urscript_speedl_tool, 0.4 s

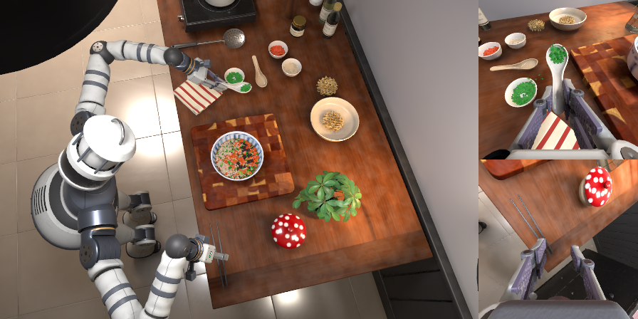R -45 1196 114, 42 91 0, 87 -40 -28, 44. L -45 1259 788, 74 66 -8, -11 0 -99, 16. Camera 1382, 2 94 35, 100 -2 0

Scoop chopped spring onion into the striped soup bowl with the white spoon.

speedl(in_tool([0.000, 0.000, 0.000, 0.00, 0.00, 0.00]), a=5) # right
rq_move(161) # right
speedl(in_tool([0.075, 0.191, 0.002, 0.34, 0.01, -0.30]), a=5) # left
rq_move(255) # left
